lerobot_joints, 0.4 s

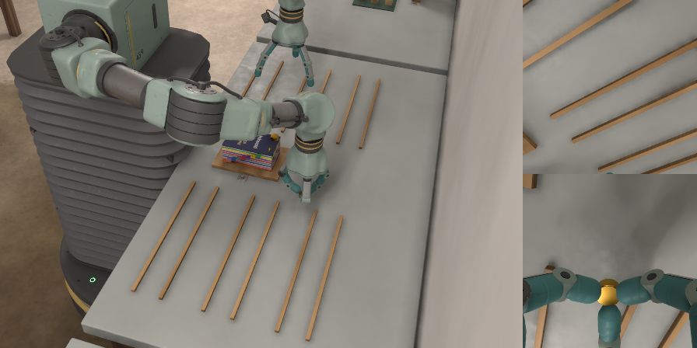R joints 99 28 -117 90 -104 79 -130, 541 -158 36, 0 0 -100, 97 -24 0, 14, tips 0 -16 133, 12 8 133, -13 7 132. L joints 95 49 -93 125 -121 108 132, 403 208 120, 0 0 -100, 0 100 0, 142, tips 0 83 146, 71 -41 147, -71 -41 147. Torso joints 262. Base. Camera 690 -1065 968, -19 70 -69, 96 29 2
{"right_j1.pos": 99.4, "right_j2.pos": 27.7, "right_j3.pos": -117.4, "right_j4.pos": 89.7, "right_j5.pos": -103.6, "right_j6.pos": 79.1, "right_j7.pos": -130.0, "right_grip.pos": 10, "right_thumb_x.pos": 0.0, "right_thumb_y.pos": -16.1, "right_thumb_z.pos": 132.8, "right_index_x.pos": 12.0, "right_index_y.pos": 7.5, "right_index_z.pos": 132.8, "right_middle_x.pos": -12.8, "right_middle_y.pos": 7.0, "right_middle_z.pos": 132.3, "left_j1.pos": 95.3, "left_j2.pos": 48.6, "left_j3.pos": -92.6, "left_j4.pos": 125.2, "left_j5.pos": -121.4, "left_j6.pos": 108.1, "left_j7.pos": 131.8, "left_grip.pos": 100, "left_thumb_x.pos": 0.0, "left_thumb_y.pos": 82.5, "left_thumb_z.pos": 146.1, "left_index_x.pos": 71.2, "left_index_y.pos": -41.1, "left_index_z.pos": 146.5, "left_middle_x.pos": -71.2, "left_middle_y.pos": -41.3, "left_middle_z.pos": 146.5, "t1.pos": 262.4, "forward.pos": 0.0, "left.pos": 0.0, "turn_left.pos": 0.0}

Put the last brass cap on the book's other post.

{"right_j1.pos": 108.1, "right_j2.pos": 25.4, "right_j3.pos": -116.4, "right_j4.pos": 103.9, "right_j5.pos": -101.1, "right_j6.pos": 81.1, "right_j7.pos": -159.1, "right_grip.pos": 0, "right_thumb_x.pos": 0.0, "right_thumb_y.pos": -13.0, "right_thumb_z.pos": 131.1, "right_index_x.pos": 7.4, "right_index_y.pos": 4.2, "right_index_z.pos": 129.9, "right_middle_x.pos": -9.6, "right_middle_y.pos": 5.1, "right_middle_z.pos": 129.8, "left_j1.pos": 95.3, "left_j2.pos": 48.6, "left_j3.pos": -92.6, "left_j4.pos": 125.1, "left_j5.pos": -121.4, "left_j6.pos": 108.1, "left_j7.pos": 131.7, "left_grip.pos": 100, "left_thumb_x.pos": 0.0, "left_thumb_y.pos": 82.4, "left_thumb_z.pos": 146.2, "left_index_x.pos": 70.8, "left_index_y.pos": -40.5, "left_index_z.pos": 146.6, "left_middle_x.pos": -71.1, "left_middle_y.pos": -41.3, "left_middle_z.pos": 146.6, "t1.pos": 262.4, "forward.pos": -0.2, "left.pos": 0.0, "turn_left.pos": 0.0}
